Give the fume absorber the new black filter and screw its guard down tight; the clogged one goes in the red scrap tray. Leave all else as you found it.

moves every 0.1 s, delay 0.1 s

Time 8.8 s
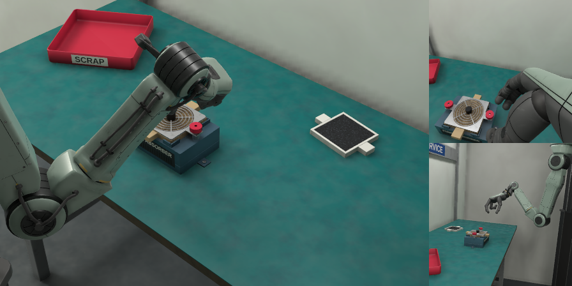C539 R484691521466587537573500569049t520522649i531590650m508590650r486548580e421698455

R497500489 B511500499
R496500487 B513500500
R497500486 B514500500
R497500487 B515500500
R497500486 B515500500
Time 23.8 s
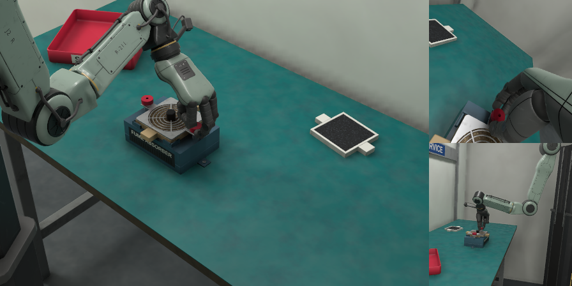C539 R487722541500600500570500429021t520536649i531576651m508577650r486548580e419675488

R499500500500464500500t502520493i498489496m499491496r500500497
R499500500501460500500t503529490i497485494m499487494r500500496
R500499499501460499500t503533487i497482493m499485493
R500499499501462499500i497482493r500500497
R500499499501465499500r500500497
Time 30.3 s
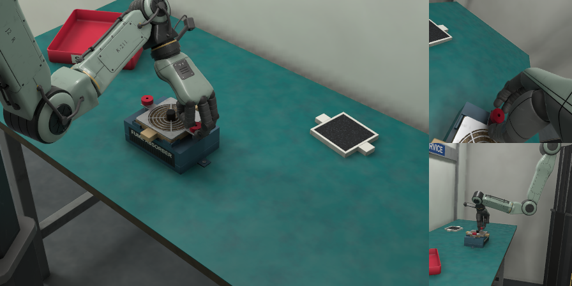C539 R487722541500600500564500424030t519532649i531581650m508581650r486549580e419675489

R500500500500492500500t500506500i500495500m500495500
R500499500500485500500t500501500i500499500m500499500
R500499499501474500500t501514496i499494498m500494498r500500498
R499500499501464500500t502525491i498489496m499489495r500500496
R499500499501460499500t502527490i498487496m499488495
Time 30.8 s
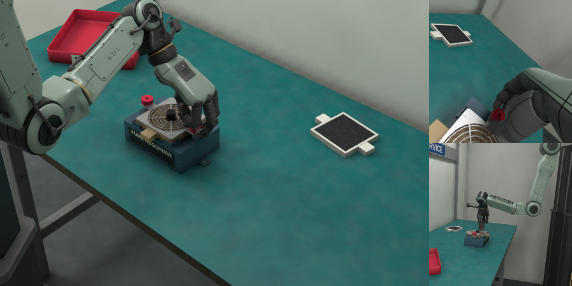C539 R487722541499600500585501447019t520538649i530576650m508576650r486549579e416676483

R500499499501460499500t502527490i498486496m499487495r500500496
R500499499501462499500r500500497
R501499499501465500500t501525491r500500497
R501499499501468500500t501524491i499487496m500489495r500501497
R500499500501471499500t501522492i499488496m500490496r500501497
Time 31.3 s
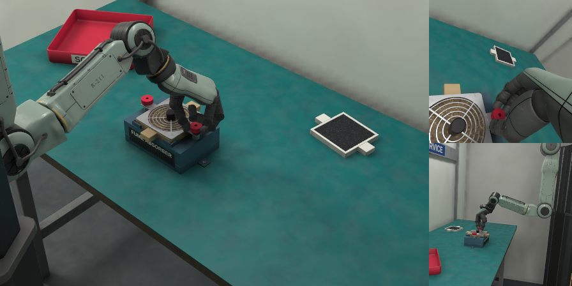C539 R487722541499600500600501510017t520539648i530576650m507575649r486549574e405678467

R500499500501472499500t500521493i499490497m501491497r500501497
R501499500501472500500t500519494i498491497m500492497r500501497
R501499500500473500500t500518494r500501497
R500500500500473500500t500517495i499492498m500492497
R501500500501473500500t500516495i499493498m500493497r500501498
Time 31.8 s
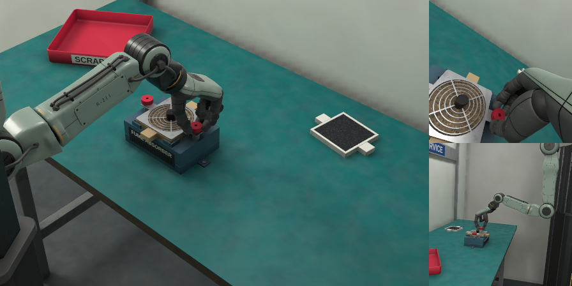C539 R487722541499600500580501560018t520538648i531575650m507575650r486550569e401678464

R501499500501472500500
R500499500500472500500t500515495
R501500500500470500500
R501500500500467500500
R500500500500465500500t500517495
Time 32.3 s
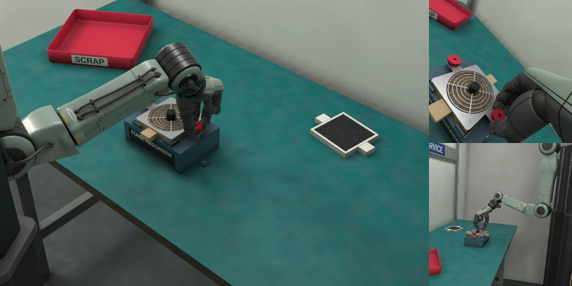C539 R487722541500600500532500595018t519538648i531575650m508575649r486551567e407678468

R501500500499462501500t501519494i499492497m500492496
R501500500499460501500t501520493i499491497m500491496
R501500501500458501500
R500500501500458500500t501522493
R500500501499458500500t501523492i498490497m500490496
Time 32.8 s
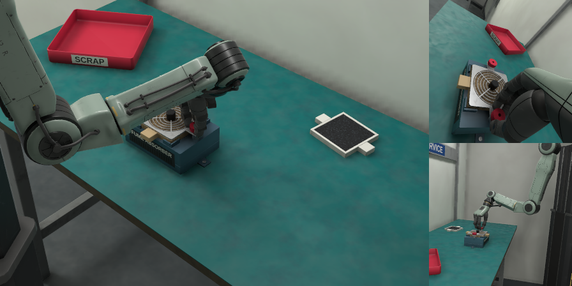C539 R488722541500600501460499591018t520538648i531575649m508575649r486551567e425676477

R500499501499462501500t501524492i498489497
R500499501499477501500
hold
hold
Rt501522493i498490497
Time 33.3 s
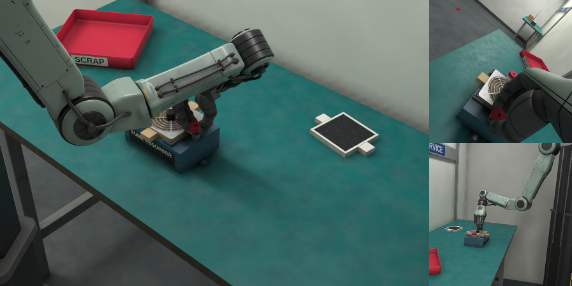C539 R488722541500600501424499565018t520538648i531575650m508575649r486551567e439671485

Rt500515496i499493498m500493498
Rt500505499i500498499m500498499
Rt500500499i500501500m500501500
R500500500500501500500t500500499
R500500500500503500500t500500499i500501500m500501500
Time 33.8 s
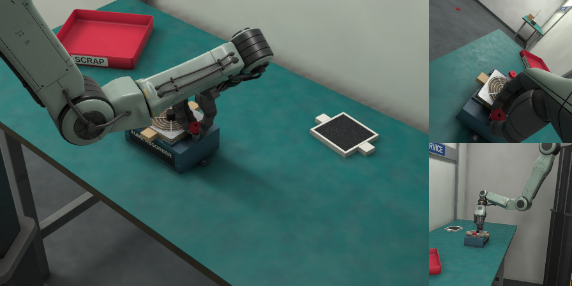C539 R488722541500600500425499566020t520536649i531575650m508576650r486551567e439671485

R500500500500509500500t500499500i500501500m500501500
R499500500500516500500t500498500i500504500m500504500
R499500499500527500500t500495501i499506500m500505500r500498504
R499500499500537500500t500495500m500504500r500497507
R498500499500541500500i500502500r500498509
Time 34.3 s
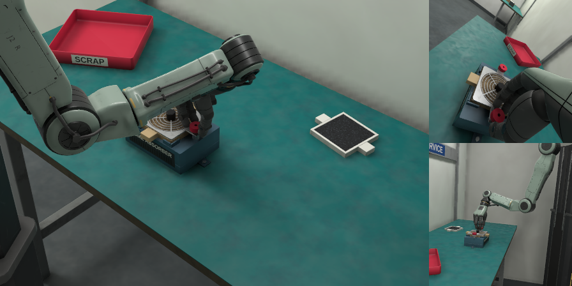C539 R488722541499600500450500587029t520533648i531581650m508581650r486550569e433674481

R498500500500541500500t500499500r500499507
R499500500500541499500r500500506
R500501500500540499500
R499501500500536500500
R499500500500533499500
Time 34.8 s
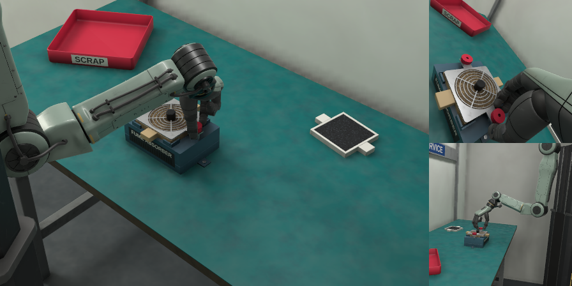C539 R487722541499600500524500597032t519530649i531582650m508582650r486549579e412678471

R500500500500531499500
R500500500500529499500
R499500500500528499500
R499500500500528500500
R500500501500527500500
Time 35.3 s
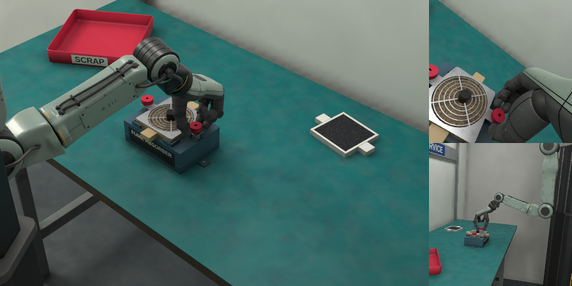C539 R487722541499600501573500569032t519531649i531582650m508582650r486549579e402678465

R500500501499526500500
R500501500499527500500
R500501500500528500500
R499500501500529500500
R499499501499531500500
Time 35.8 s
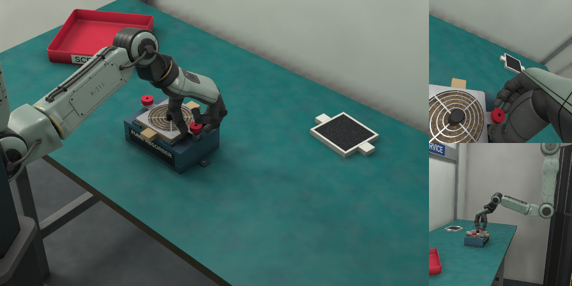C539 R487722541499600500596501528032t519531649i531582650m508582650r486549579e403678464

R500500501499534500500
R501500501500536500500
R500500501500539501500
R500501501499541501500
R500500501499541501500
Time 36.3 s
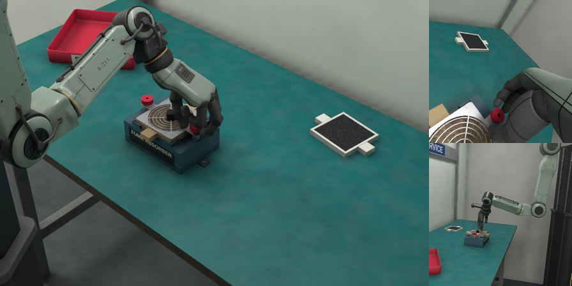C539 R487722541500600501590500456032t519531649i531582650m508582650r486549579e411678476

R500500501499536501500
R500500501499521501500
hold
hold
hold
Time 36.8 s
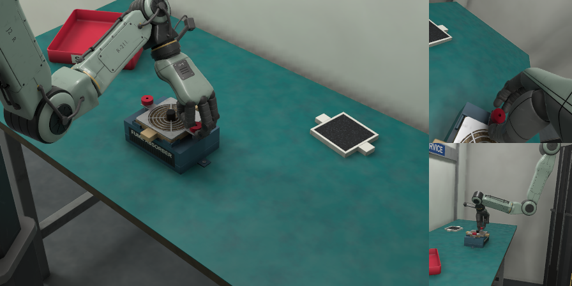C539 R487722541501600500564500423032t519531649i531582650m508582650r486549579e419675489

R500500500500499501500t500502500i500498500m500498500
R501500500500497501500t500505500i500495500m500495500
R500500500500492500500
R499500500500486500500t500504500i500495500m500495500
R499500500501475500500t500504500i500496500m500496500
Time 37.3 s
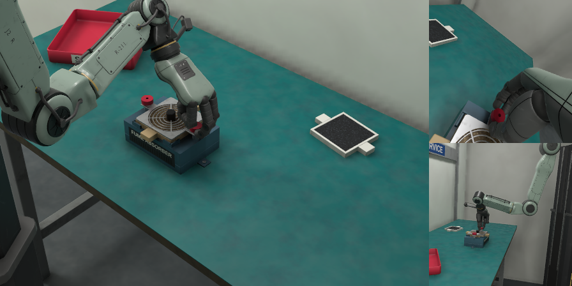C539 R487722541499600500571500429023t520535649i531577650m508577650r486549579e419675488

R500500499501464500500t500503499i499498499m500498499
R500500499501460500500t501514496i498493498m499494497r500500498
R499500500501460499500t502524492i498489496m499489495r500500496
R499500500501463499500t503530488i498485495m499487494
R500499499501465499500r500500497
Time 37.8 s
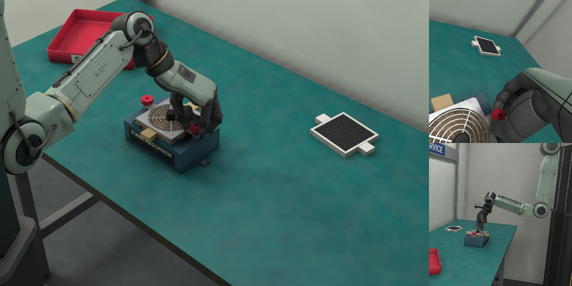C539 R487722541499600500599501489018t520538648i531576650m508575649r486549577e409678472

R500499499501468499500t502529489i498484495m500486494r500500497
R501499500501470500500t502528490r500500497
R501499500501472500500t502526490i497485495m500487495r500501497
R500499500501473500500t502524491i497487496m499488496r500501497
R500500500500473499500t501522492i498489496m499490496r500501497
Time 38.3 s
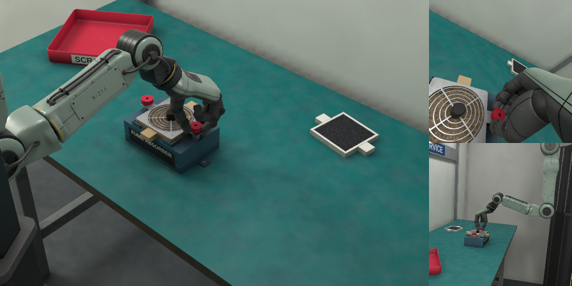C539 R487722541499600500591501541017t520538648i531574650m508575649r486549573e402678464

R500500500500473499500t501520494i499490497m500491497r500501497
R500500500500473500500t501517495i499491497m500492497r500501497
R501500500500472501500t501516495r500501498
R500500500500471500500t501515495i498492498m500493497r500501498
R500500500500470500500r500501499
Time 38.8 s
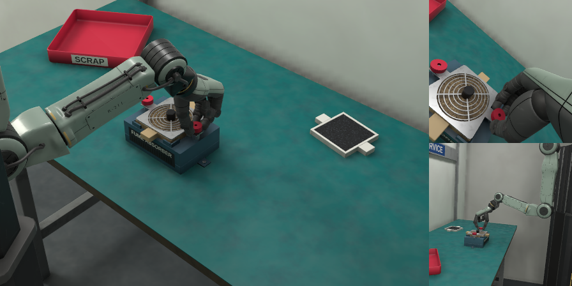C539 R487722541499600500559500581018t520538648i531575650m508575649r486551568e403678466

R500500500500468500500t501516495
R500500500500466501500t501518495i499491497m500492497
R501500500500463501500
R501500500500459500500
R500500500500458500500
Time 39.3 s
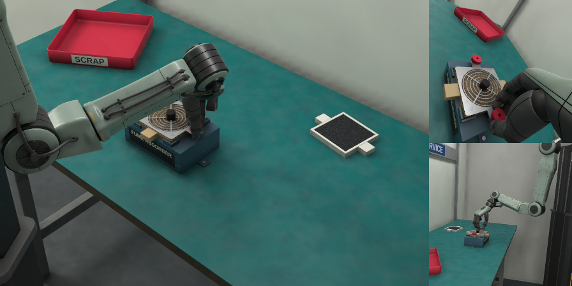C539 R488722541500600500492500600018t519537648i531574650m508575649r486552567e416677473

R500500500500459501500
R500500500499458501500
R500500501499461500500
R500500501500476500500
Rt501516495i498492498m500493497
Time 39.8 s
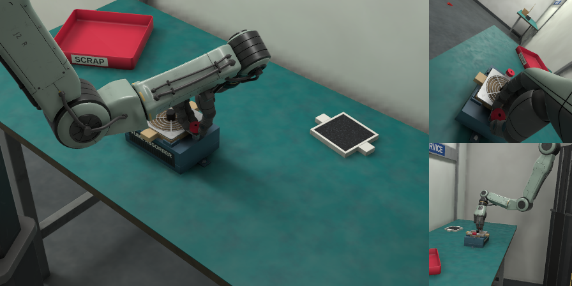C539 R488722541500600500426500567018t520537648i531574650m508575649r486552567e437672484

hold
R500500500t500514496i498494498m500494498
Rt500508498i499496499m500497499
Rt500503499i500499499m500499499
Rt500499500i501500500m500500499
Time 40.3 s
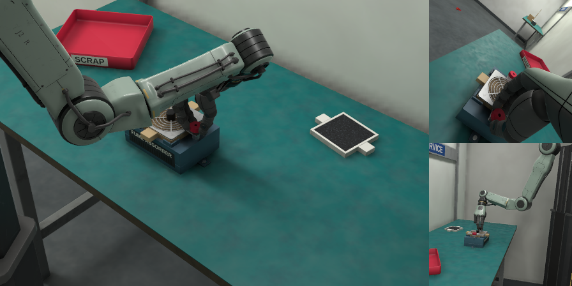C539 R488722541500600500424499566019t519537648i531575650m508575650r486552567e439671485

R500500500500501500500m500501500
R500500500500503500500t500499500i500501500
R500500500500508500500m500501500
R499500500500515500500t500497500i499503500m500503500
R499500500500526500500t500495500i499506500m500506500r500499504
R499500499500536500500m500505500r500499506
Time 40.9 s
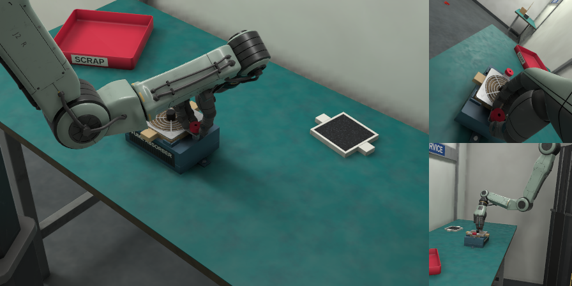C539 R488722541500600500431499572023t519535648i531577650m508577650r486552567e436673483

R499500499500541500500i500503500m500502500r500499506
R499500499500542500500r500499507
R499500500500541500500r500499506
R499500500500539499500r500498505
R499500500500536499500r500499503
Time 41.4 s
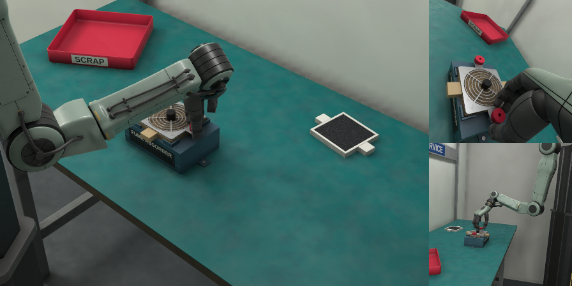C539 R487722541499600500494500600032t519530648i531582650m508581650r486550575e417677473

R499500500500534499500
R500500500500532499500
R500500501500529499500
R500500501500528499500
R499501500500528500500
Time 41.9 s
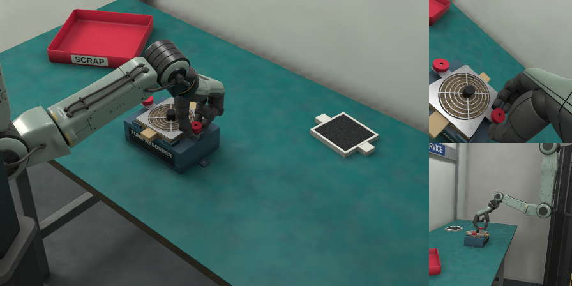C539 R487722541499600500560500580032t519530648i531582650m508581650r486549579e403678466

R499500500500527500500
R500500500499526500500
R500500501499527500500
R500500501500528500500
R500500501500529500500
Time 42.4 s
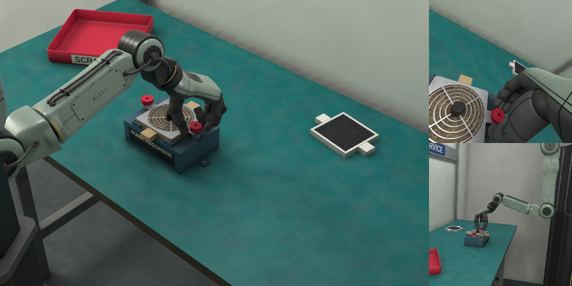C539 R487722541499600500590501544032t519530648i531582650m508581650r486549579e402678464

R500500501499530500500
R500500501499533500500
R500500501500536500500
R500500501500539501500
R500501501499541501500
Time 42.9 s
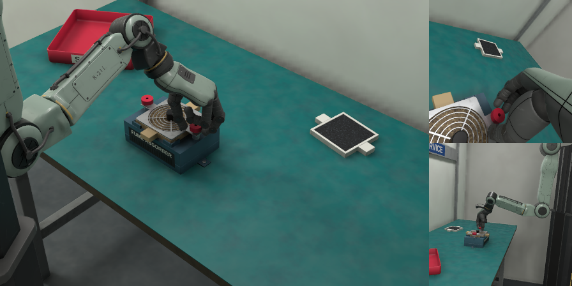C539 R487722541500600501598500479032t519530648i531582650m508581650r486549579e409678472

R500500501499541501500
R500500501499537501500
R500500501499522501500
hold
hold
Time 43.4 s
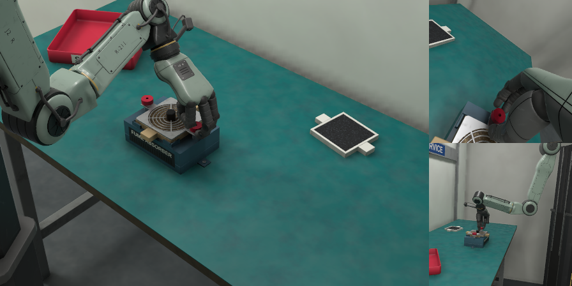C539 R487722541501600501566500425032t519530648i531582650m508581650r486549579e419675489

R500500499500500501500
Rt500501500i500498500m500498500
R500500500500499500500t500504500i500495500m500496500
R500500500500497500500m500496500
R500500500500492500500t500504500i500495500m500495500
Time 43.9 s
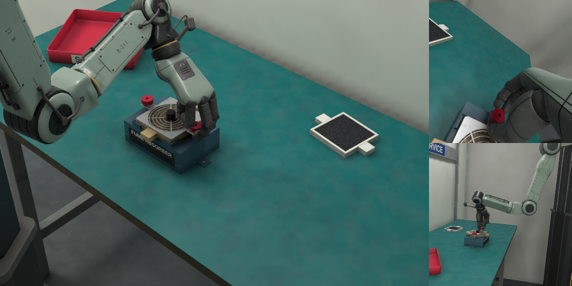C539 R487722541500600500565500424029t519531648i531580650m508580650r486549579e419675489

R500500500500485500500t500504500i500496500m500496500
R499500500500474500500
R499500500500464500500t500501500i500499500m500501500
R499500499501460500500t501512496i499492497m500493497r500500499
R499500499501460500500t502524491i498486495m499487494r500500496
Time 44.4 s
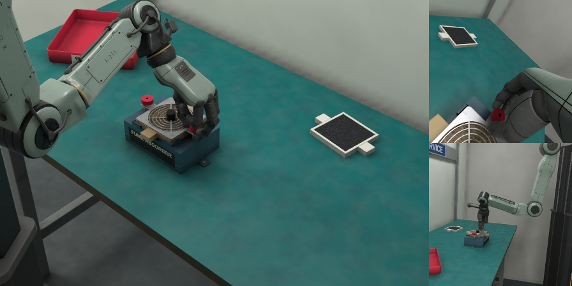C539 R487722541499600499589501454021t520536649i531576650m508576650r486549579e413677479

R500500500501463499500t503528490i497484495m499485494
R500499500501465499500r500500496
R500499499501468500500t502527490r500500497
R500500499501471500500t502526491m500488495r500500497
R500500500501472500500t501523492i498487495m500489495r500501497
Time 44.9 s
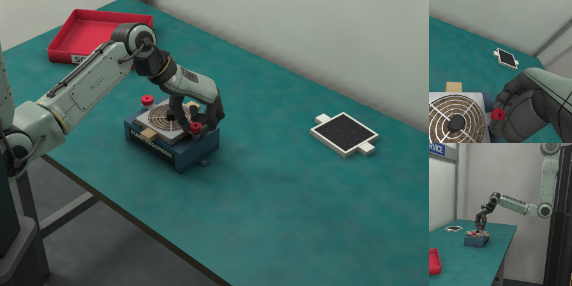C539 R487722541499600499598501521017t520538648i530575650m508574649r486549574e404678466

R500499500501472500500t501520493i499488496m500491496r500501497
R500500499501473500500t501518494i499490496r500501497
R500500499501473500500t501517495i499490497m500492497r500501497
R500500500500473500500t500516495i498491497m500493497r500501497
R500500500500472500500r500501498
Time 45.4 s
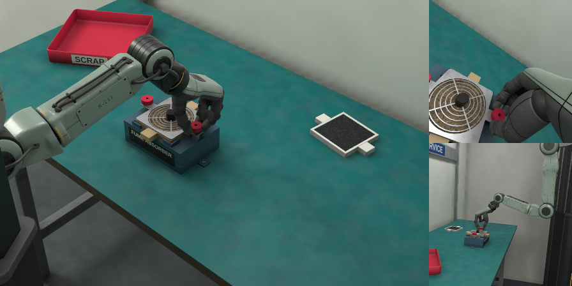C539 R487722541499600500577501564018t520537648i531574650m508574649r486550570e402678464

R500500500500472500500r500501499
R500500500500470500500
R500500500500467500500t501518495i498490497m499491497
R500500500500465500500
R500500500500462500500t502519494m499490496
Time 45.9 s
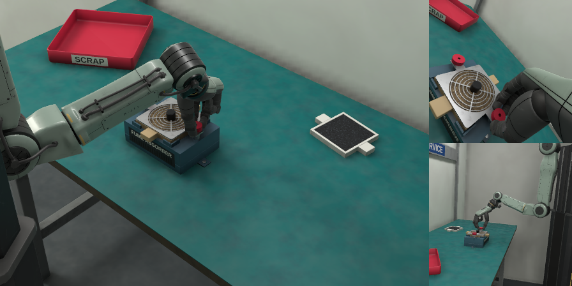C539 R487722541500600500526500597018t519537648i531574650m508575649r486551568e410678470

R501500500500460501500m500491496
R501499500500459501500t502518494i499490497
R501498500500458500500
R500498500500458500500
R500497500499462501500t501517495m500492497
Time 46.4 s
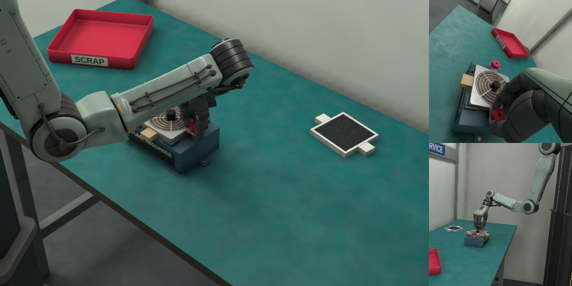C539 R488722541500600501452499588018t520537648i531575650m508574649r486551568e430675479

R500497500499478501500
hold
R500497500500499500500t501516495i498491497
hold
hold
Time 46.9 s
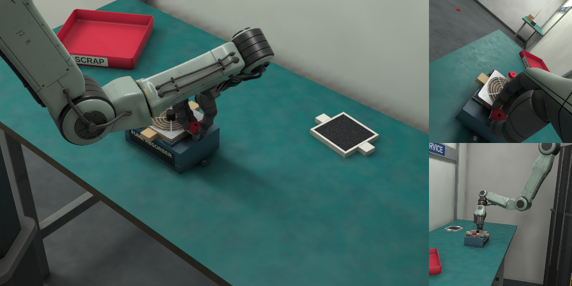C539 R488722541499600500424499565018t520537648i531574650m508575650r486551568e439671485

R500499500500501500500t500511497i499494498m500494498
R500501500t500503499i500498499m500498499
R500500499500501500500t500499500i500501500m500501500
R500500499500503500500
R500501500500508500500t500499500i500501500m500501500
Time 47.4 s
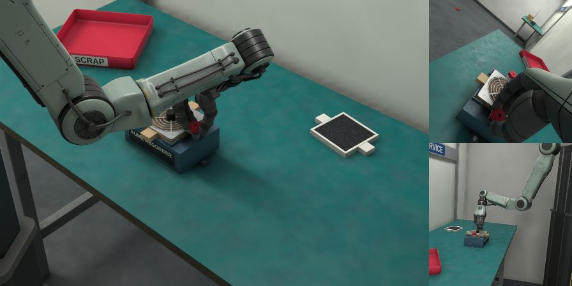C539 R488722541499600500425499566020t520536648i531576650m508576650r486551568e439671485

R499500500500515500500t500499500i500501500m500501500
R499500499500526500500t500497500i500503500m500503500
R499500499499536500500t500494500i500506500m500505500r500499504
R499500499499541500500i500505500r500499506
R498500500500542499500t500498501i500502500r500499506
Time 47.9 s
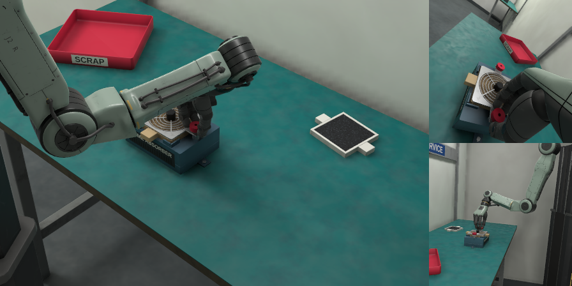C539 R488722541499600500456500590027t519533648i531579650m508579650r486551568e430675479

R499501500500541499500r500499506
R499501500500539499500t500501500r500499506
R499500500500536499500r500498505
R499500500500534499500r500499503
R500500500500532499500
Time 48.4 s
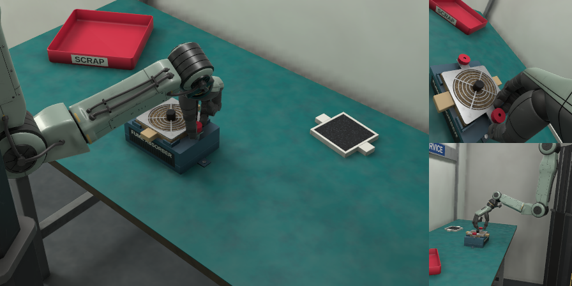C539 R487722541499600500523501597032t519531649i531581650m508582650r486549578e410678470

R499500500500529499500
R499500500500528499500
R499501500500527500500
R500500501500527500500
R500500501500527500500
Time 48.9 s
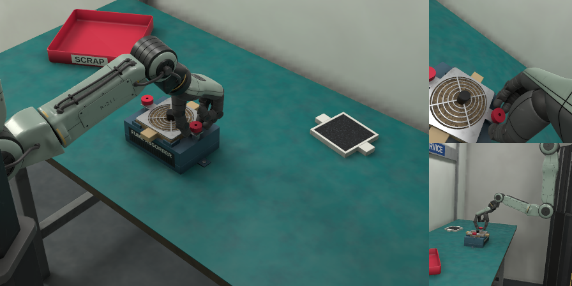C539 R487722541499600500576501565032t519531648i531581650m508582650r486548580e401678464

R500500501500527500500
R500500500499528500500
R499500500499529500500
R500500501500531500500
R500500501500533500500
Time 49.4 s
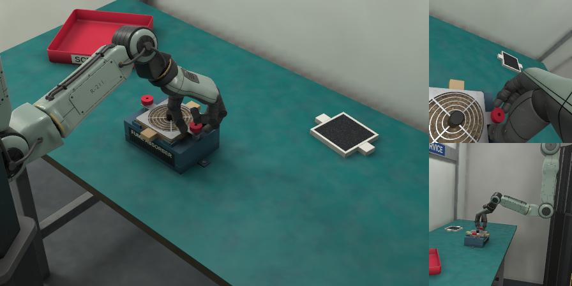C539 R487722541499600500598501518032t519531648i531581650m508582650r486548580e404678465

R500500501499535500500
R500501501499538501500
R500501502499541501500
R501500502499542501500
R501499501499537501500
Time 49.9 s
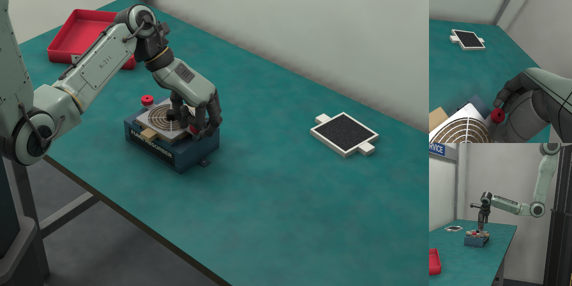C539 R487722541500600501587500451032t519531648i531581650m508582650r486548580e413677480

R500500500499522501500
hold
hold
hold
Rt500501500i500497500m500497500
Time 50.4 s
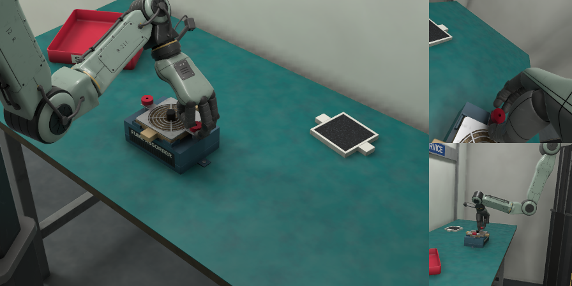C539 R487722541500600500564500423032t519531648i531581650m508582650r486548580e419675489

R500500501500497500500t500504500i500494500m500494500
R500500500500492500500
R500500499500486500500t500504501i500495500m500495500
R500500499501475500500t500504501
R499500500501464500500t500504500i500499500m500499500
